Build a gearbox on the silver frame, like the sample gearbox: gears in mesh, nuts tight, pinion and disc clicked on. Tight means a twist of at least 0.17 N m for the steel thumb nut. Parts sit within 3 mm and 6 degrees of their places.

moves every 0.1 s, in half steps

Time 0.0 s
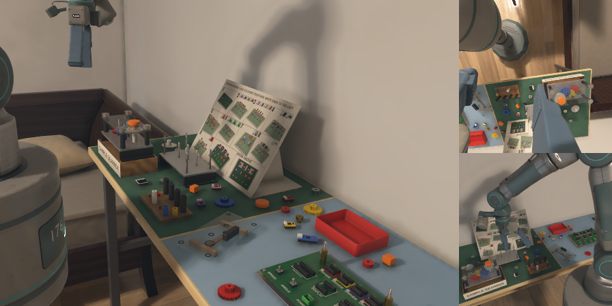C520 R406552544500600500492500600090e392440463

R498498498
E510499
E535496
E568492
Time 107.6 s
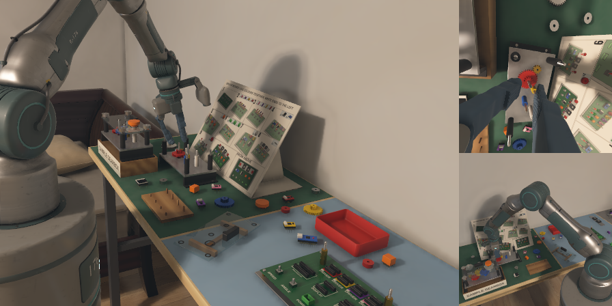C520 R468614587523597509590475535026e428494512

R476446415499512502500
R469478385499516502500
R467492373499518502500
R477498371499518502500
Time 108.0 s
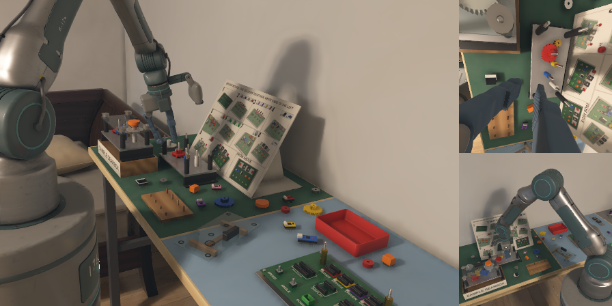C520 R462609564523597507594476525026e424480498

R492500369497520503500
R516500372497520503500
R542500380498520502500
R566500390498520502500
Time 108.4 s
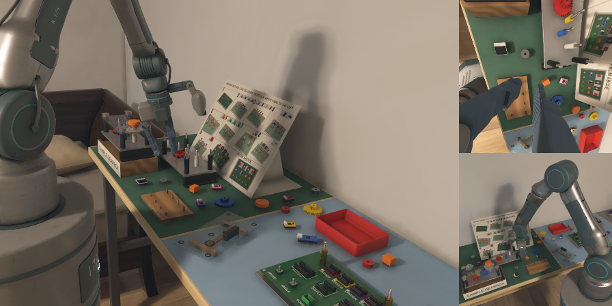C520 R467610538522598503597478511026e425472486

R586498403498520502500
R597498416498518502500
R602498421498518502500
R605498424498518502500
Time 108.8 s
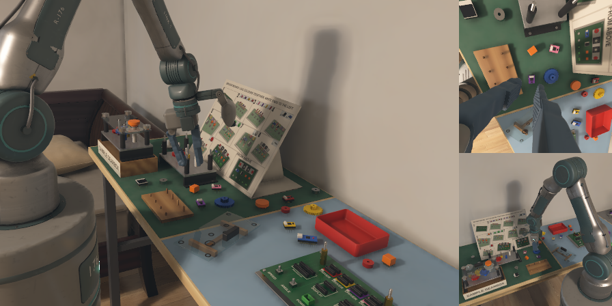C520 R487610521519598500598481498026e435471478

R608498425500518500500
R612500433500518500500
R617504445500518500500
R623510460498518500500
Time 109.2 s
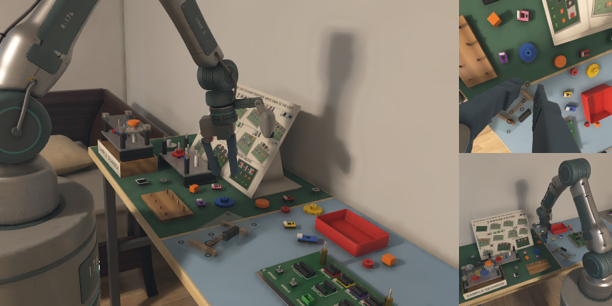C520 R511611508518598498597482485026e447474472

R628512476498520500500
R629516494500520500500
R626518509500518500500
R625522524500518498500
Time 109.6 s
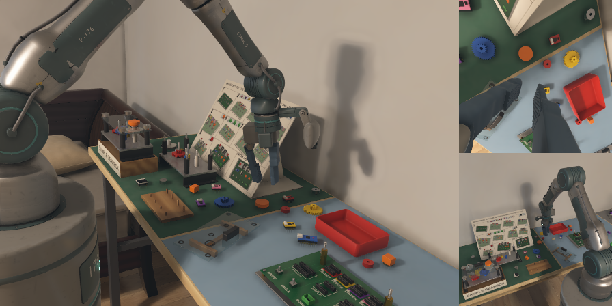C520 R538615507515599495595484472026e463485474

R625524532499518498500
R617524535500516500500
R612522536502514499500
R592516528501512497500
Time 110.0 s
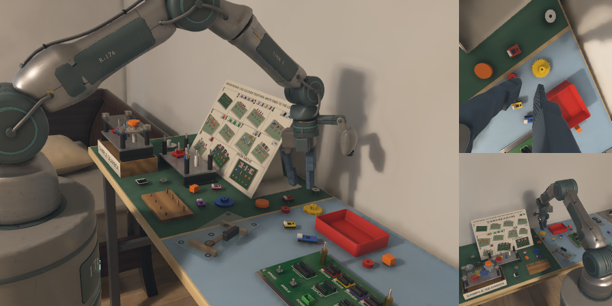C520 R562620514513599494591485462026e478505479

R561512518501508497500
R533504512501504497500
R513500505501502497500
hold
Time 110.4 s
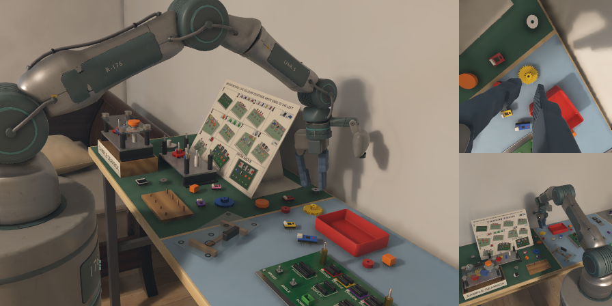C520 R568621516514599493590485459026e483514481

hold
R500514500502504499500
R502532504502508499500
R504552505500512500500
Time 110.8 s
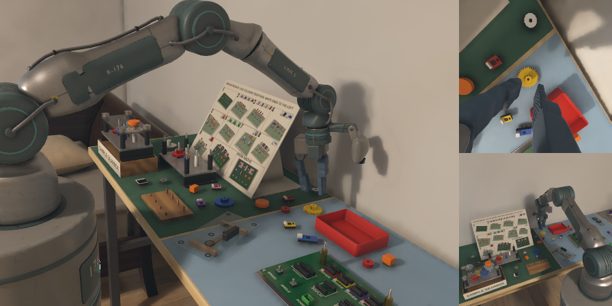C520 R569626517514599493588485455026e484517482

R504556505499512498500
R501550502501508497500
R500536500502504499500
R499526498
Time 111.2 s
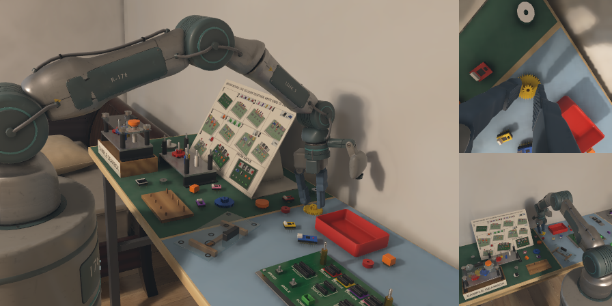C520 R569636518514599493585484450026e487524484

R499520498
R496510498
hold
R498500497
hold
R498500497500500500490
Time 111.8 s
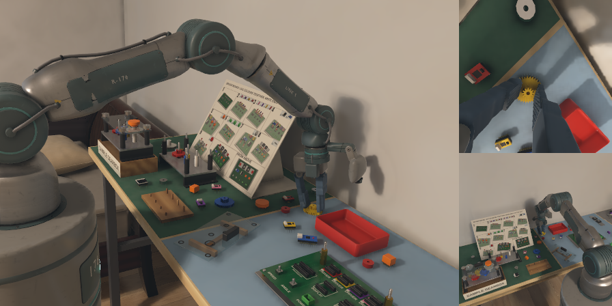C520 R569638518514599493585485450026e487526484

R496500498499500498490
R494500497499500498490
R494502497500500500491
hold
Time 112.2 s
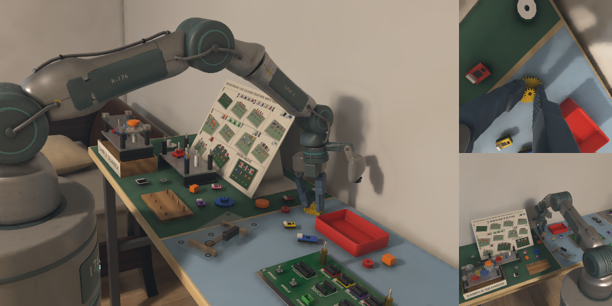C520 R569638518514599492585484450019e487525484

hold
R496498498
R496484498500498500504
R496460498
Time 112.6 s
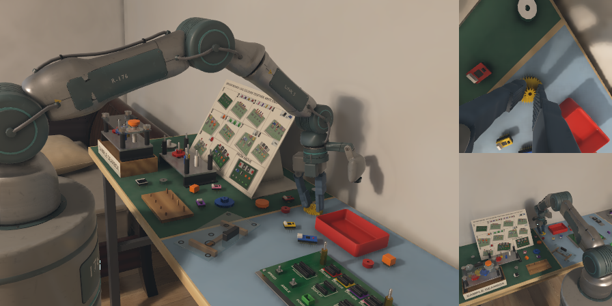C520 R569638518514599492585484450018e487525484

R496420498500500500500
R485396494500500500500
R448404481500492500500
R408430467500482500500
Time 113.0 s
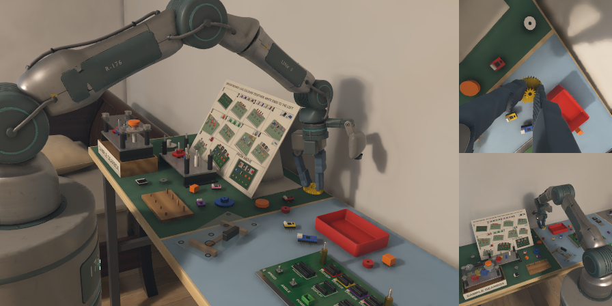C520 R565620517515599493587484453018e481510481

R382452459498476501500
R373466457498476501500
R369474463499476503500
R367476471499474503500
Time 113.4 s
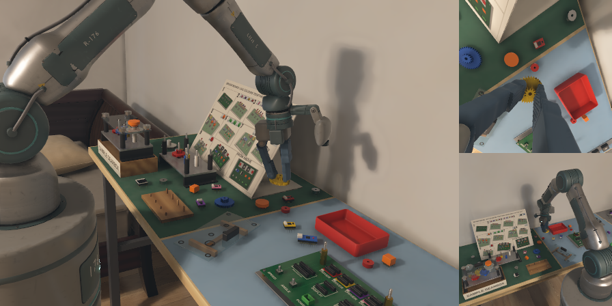C520 R542613510517598495593482466018e465487475

R367478485499472503500
R366482502498472501500
R366486523498472500500
R369490540500472502500
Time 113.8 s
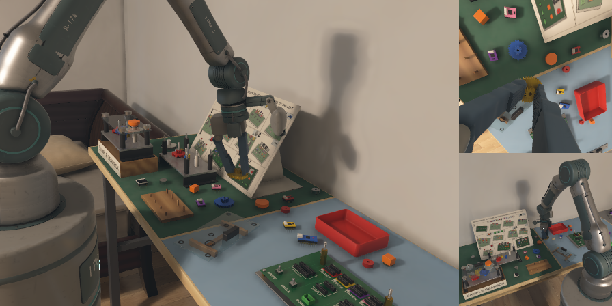C520 R515609508518598498597482486018e448474472

R376494557500474502500
R382496570500474502500
R387498578500474502500
R392500583500474502500
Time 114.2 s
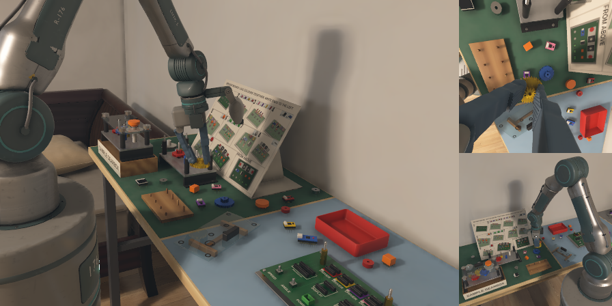C520 R487608523519598501598481507018e435470477

R401502593502474502500
R414504606502472500500
R439506621502470500500
R464510631502468500500
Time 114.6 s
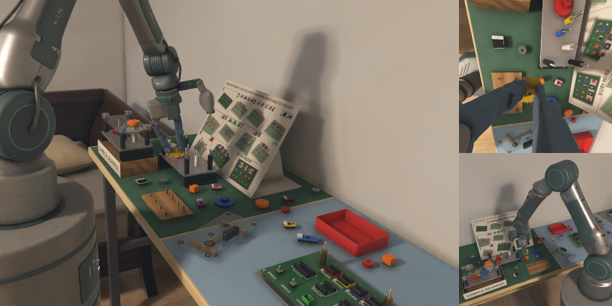C520 R470608542519598504595481524018e428473487

R493512635502470501500
R514512634502472501500
R530512627502476501500
R532512615504478500500
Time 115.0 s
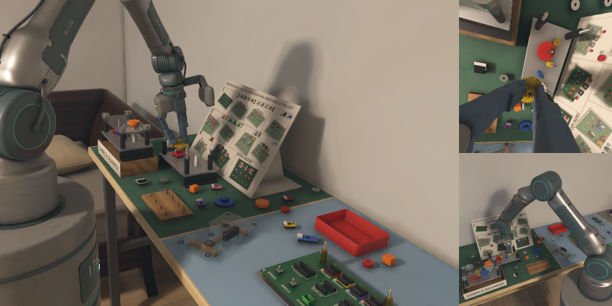C520 R471612573517598507587482545018e431485502

R525508585505482498500
R515502555504488498500
R507500527
hold
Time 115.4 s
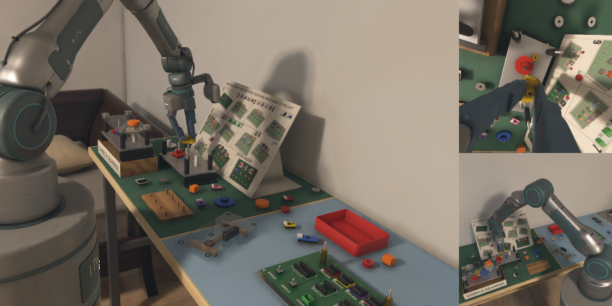C520 R475613586517598510583481553018e433492509

hold
hold
hold
R499502502503500499500
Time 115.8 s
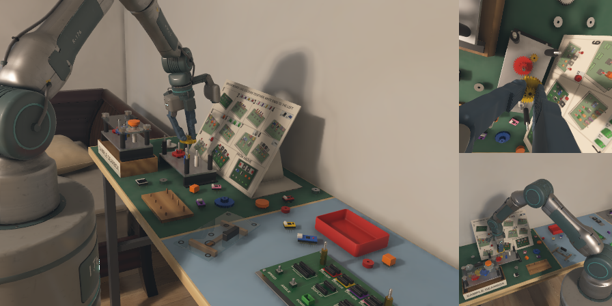C520 R476613586517598510583480553018e433493509

R498506503504500498500
R497508501504502498500
R498506499
R499506497
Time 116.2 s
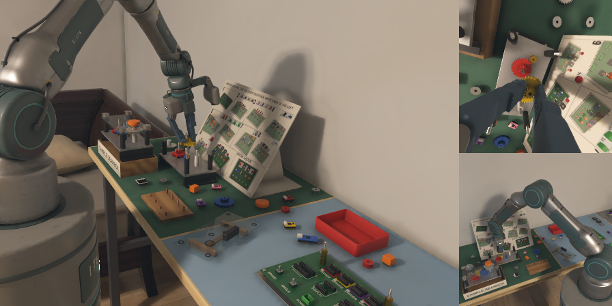C520 R475615587518598512583478551018e433493510

R499506497
R498508499
R498508499
R498508499
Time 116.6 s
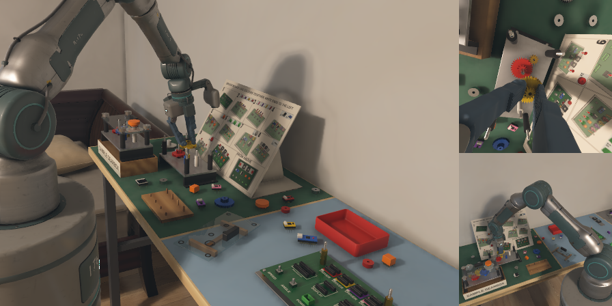C520 R476618587518598512583478551018e434494510

R498506499
R498506499
R498508499
R498508499
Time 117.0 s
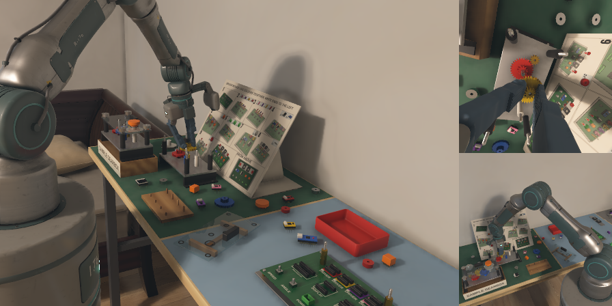C520 R476620587518598512583478551018e434496511

R498508499
R498506499
R498508499
R498508499
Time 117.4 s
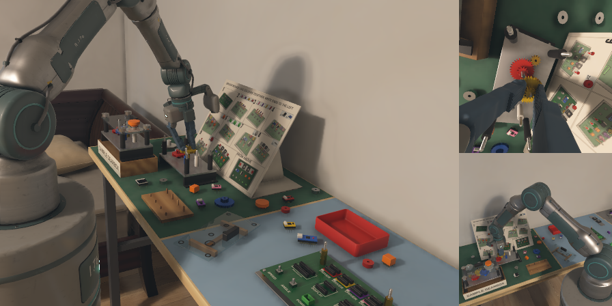C520 R476622587518598512583478552018e434497512

R498508499
R498508499
R498508499
hold
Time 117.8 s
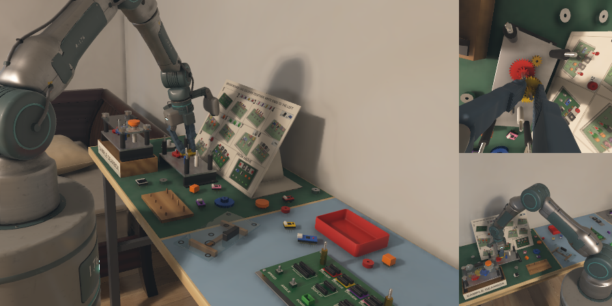C520 R476625587518598512583478551018e435498513

hold
hold
R498496499500500500515
R498496499500500500505
hold
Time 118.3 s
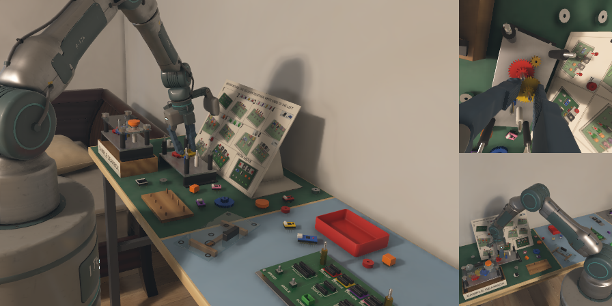C520 R476624587518598512583478552033e435498513

hold
hold
R499500497
hold
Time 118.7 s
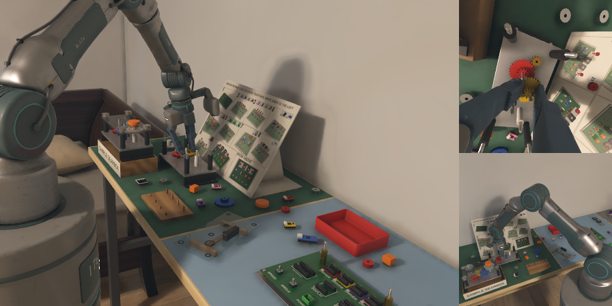C520 R475625587518598512583479552023e435498513

R499494497
R499488497
R499474497
R501452491
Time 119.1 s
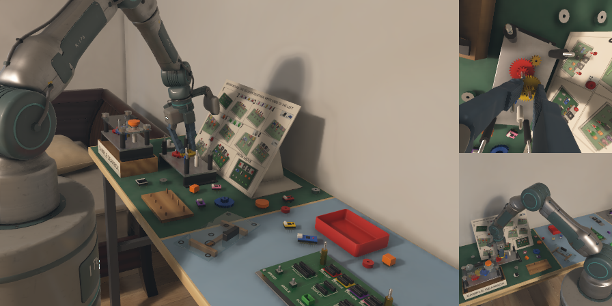C520 R476622587518598512583478551023e434497512

R507426481500504500500
R522424454500512500500
R539454418499524502500
R553484392498532503500
